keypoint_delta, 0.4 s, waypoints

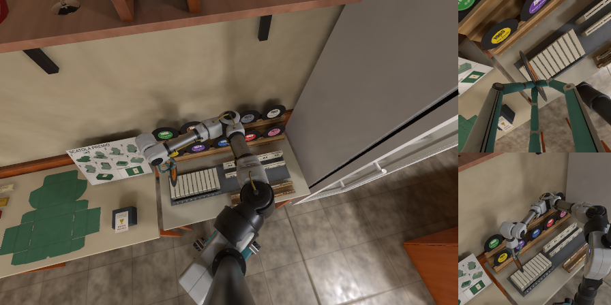R -335 968 365, 3 100 1, 60 -1 -80, 0, tips 0 -4 198, 6 4 199, -4 3 199. Base. Head -49 64. Camera 1271, 0 90 43, 100 0 0

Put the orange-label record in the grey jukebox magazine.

R467555458481501517519500483t500518493i476484488m522487488 B500500500 E501500
